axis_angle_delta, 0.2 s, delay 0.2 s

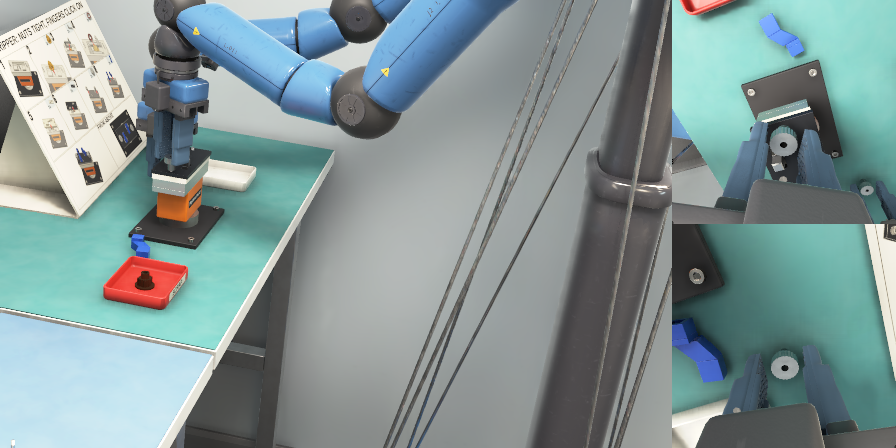R 635 -151 887, 0 0 -100, 99 -14 0, 32. L 559 55 1002, 0 0 -100, 87 -49 0, 27. Base. Camera 120 1462 1541, 11 -91 -39, -98 -17 12

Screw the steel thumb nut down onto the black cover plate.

right position: 0.0 0.0 0.0
left position: 0.0 -0.1 0.0; rotation: 0.00 0.00 1.00 53.4
base: 0.0 0.0 0.0
